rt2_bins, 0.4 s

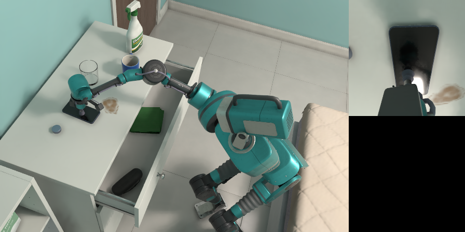R 591 -462 214, 7 -4 -100, -60 -80 -1, 0. Camera 709 462 1405, -32 -51 -80, -89 44 8

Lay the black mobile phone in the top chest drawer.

0 128 131 135 129 130 128 255
